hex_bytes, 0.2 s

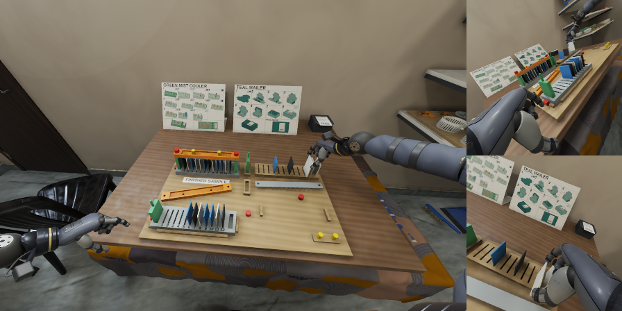R 336 500 536, -32 95 3, 8 -1 100, 34, tips 15 13 125, 16 79 126, 6 44 63, -10 42 56, -22 41 51. L -378 556 239, 42 90 10, -52 32 -79, 47, tips 15 -4 124, 15 -88 126, 6 -43 74, -10 -40 66, -22 -39 59. Base. Head -10 41. Camera 1438, 0 66 75, 100 0 0

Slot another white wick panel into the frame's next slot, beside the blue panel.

95A63E7EE800800800CEA800800800800800800800800800800800800800800800800800800800800800839800800800800800800800800800800800800800800800800800800800800
